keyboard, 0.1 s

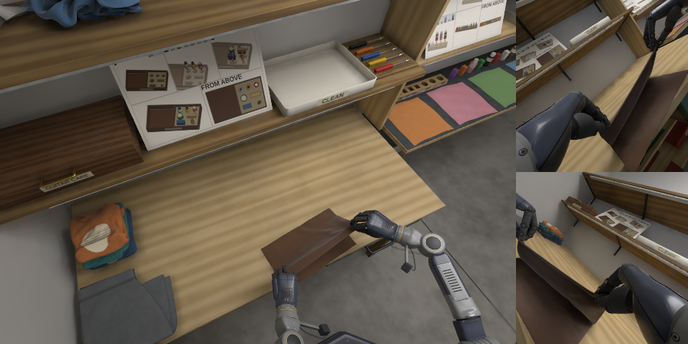R 330 936 377, -57 76 32, -66 -65 37, 0, tips 15 43 125, 22 50 126, 6 50 125, -13 47 122, -27 49 109. L 89 971 218, 2 84 54, -2 54 -84, 0, tips 11 -47 124, 22 -48 125, 2 -55 127, -13 -47 122, -27 -49 110. Base. Camera 1063, -1 84 55, 100 1 0

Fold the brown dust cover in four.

R> a5 r7 w8 l1 L> a5 r9 w6 q1
